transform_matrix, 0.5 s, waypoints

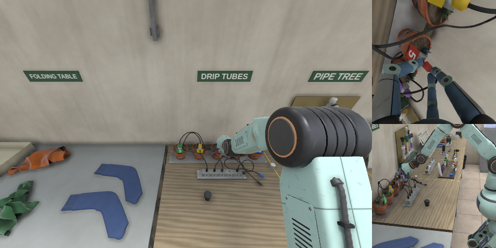R 668 3 986, 79 0 -61, 61 0 79, 24, tips 0 -34 147, -5 4 150, -20 4 150. Base. Camera 60 210 1550, 82 0 -57, 0 -100 0
matrix: 0.004 0.613 0.790 0.668 1.000 -0.003 -0.003 0.003 0.000 0.790 -0.613 0.986; gripper: 0.024; thumb: 0.000 -0.034 0.147; index: -0.005 0.004 0.150; middle: -0.020 0.004 0.150
base: 0.000 0.000 0.000

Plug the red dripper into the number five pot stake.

matrix: 0.000 0.642 0.766 0.668 1.000 0.000 0.000 0.003 0.000 0.766 -0.642 0.984; gripper: 0.011; thumb: 0.000 -0.035 0.146; index: -0.014 -0.002 0.145; middle: -0.005 0.003 0.144
base: -0.001 0.000 0.000
